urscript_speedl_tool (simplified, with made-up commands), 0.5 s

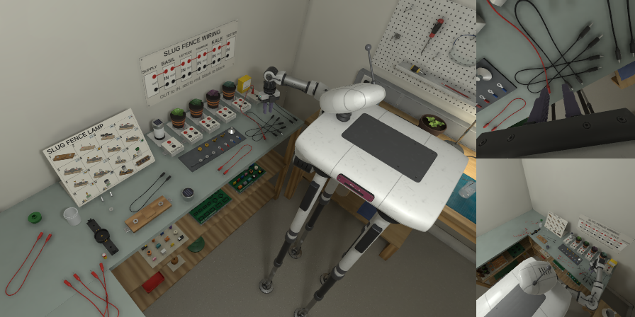R 272 1184 1383, 7 99 -16, 92 0 40, 24. Base. Camera 2166, 7 76 65, 100 -9 0

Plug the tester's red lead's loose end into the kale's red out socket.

speedl(in_tool([-0.097, -0.061, 0.117, 0.09, -0.65, 0.21]), a=5)
rq_move(199)
set_base([0.000, 0.000, 0.000])
